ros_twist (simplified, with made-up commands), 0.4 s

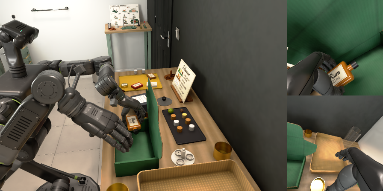R 474 -409 314, 7 23 -97, 96 -28 0, 96, tips 15 -12 123, 21 106 124, 4 106 125, -13 107 122, -28 104 102. L 521 -93 121, -2 -1 -100, -98 -21 2, 55, tips 14 -9 124, 21 -79 125, 4 -79 125, -12 -78 122, -27 -75 109. Base. Camera 577 -878 731, -1 86 -51, 100 -1 -3

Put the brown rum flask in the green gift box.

right_twist: {linear: {x: 0.000, y: 0.000, z: 0.000}, angular: {x: 0.00, y: 0.00, z: 0.00}}
right_gripper: {position: 0.096}
right_thumb: {thumb_x: 0.000, thumb_y: 0.000, thumb_z: 0.000}
right_index: {index_x: 0.000, index_y: 0.000, index_z: 0.000}
right_middle: {middle_x: 0.000, middle_y: 0.000, middle_z: 0.000}
right_ring: {ring_x: 0.000, ring_y: 0.000, ring_z: 0.000}
right_little: {little_x: 0.000, little_y: 0.000, little_z: 0.000}
left_twist: {linear: {x: 0.016, y: -0.194, z: -0.015}, angular: {x: 0.00, y: -0.02, z: -0.17}}
left_gripper: {position: 0.040}
left_thumb: {thumb_x: 0.000, thumb_y: 0.000, thumb_z: 0.000}
left_index: {index_x: 0.000, index_y: 0.000, index_z: 0.000}
left_middle: {middle_x: 0.000, middle_y: 0.000, middle_z: 0.000}
left_ring: {ring_x: 0.000, ring_y: 0.000, ring_z: 0.000}
left_little: {little_x: 0.000, little_y: 0.000, little_z: 0.000}
cmd_vel: {linear: {x: 0.000, y: 0.000}, angular: {z: 0.000}}
